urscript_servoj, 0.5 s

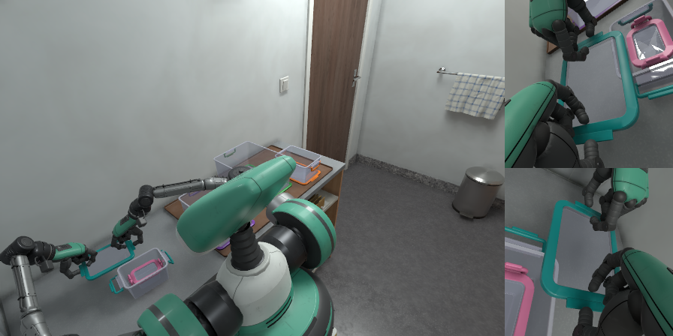R joints 104 12 -90 72 94 -54 -2, 582 116 113, 0 0 -100, 48 88 0, 11, tips 18 29 106, 18 66 108, 6 45 63, -10 42 56, -22 42 51. L joints 77 42 -41 64 93 -93 -62, 606 270 111, -1 0 -100, -21 98 0, 11, tips 17 -29 106, 18 -65 108, 6 -45 63, -10 -43 56, -22 -42 51. Torso joints 194. Base. Camera -251 270 866, 61 -58 -54, -71 -70 -6
servoj([1.8074, 0.2048, -1.5759, 1.2509, 1.6346, -0.9488, -0.0340]) # right
rq_move(226) # right
set_thumb([0.018, 0.029, 0.106]) # right
set_index([0.018, 0.066, 0.108]) # right
set_middle([0.006, 0.045, 0.063]) # right
set_ring([-0.010, 0.042, 0.056]) # right
set_little([-0.022, 0.042, 0.051]) # right
servoj([1.3410, 0.7258, -0.7157, 1.1147, 1.6168, -1.6306, -1.0794]) # left
rq_move(226) # left
set_thumb([0.017, -0.029, 0.106]) # left
set_index([0.018, -0.065, 0.108]) # left
set_middle([0.006, -0.045, 0.063]) # left
set_ring([-0.010, -0.043, 0.056]) # left
set_little([-0.022, -0.042, 0.051]) # left
set_torso([0.194])
set_base([0.000, 0.000, 0.0000])

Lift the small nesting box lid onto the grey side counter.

servoj([1.7517, 0.2062, -1.4784, 1.0354, 1.7572, -1.0405, -0.3917]) # right
rq_move(255) # right
set_thumb([0.020, 0.033, 0.105]) # right
set_index([0.019, 0.057, 0.103]) # right
set_ring([-0.010, 0.043, 0.055]) # right
set_little([-0.021, 0.041, 0.051]) # right
servoj([1.3934, 0.6162, -0.7450, 1.0465, 1.5400, -1.5583, -0.9738]) # left
rq_move(255) # left
set_thumb([0.018, -0.033, 0.105]) # left
set_index([0.019, -0.056, 0.103]) # left
set_middle([0.006, -0.044, 0.063]) # left
set_little([-0.021, -0.041, 0.051]) # left
set_base([0.000, 0.000, -0.0001])
